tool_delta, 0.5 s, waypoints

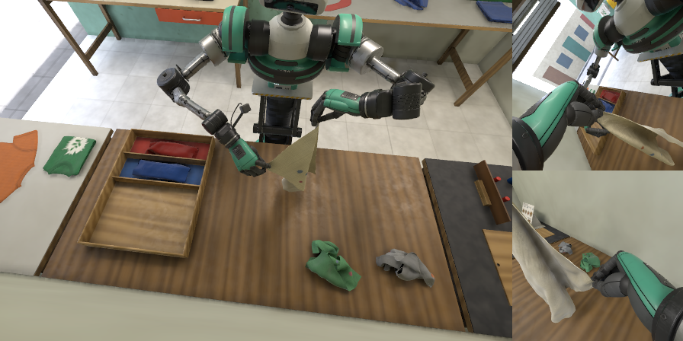R 37 674 384, 62 79 6, 29 -16 -94, 0, tips 14 47 123, 22 51 126, 2 46 124, -13 47 121, -28 49 110. L 185 505 443, -37 93 3, 68 29 -67, 0, tips 15 -47 123, 23 -54 127, 3 -50 127, -13 -47 121, -27 -49 110. Base. Camera 962, 1 88 48, 100 -1 0

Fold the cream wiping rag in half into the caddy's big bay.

R496488463486483506500t505529485i497479490m502492495r500500500l500500500 L493509501500500500500t505471484i496522490m502512493r500500500 B500500500
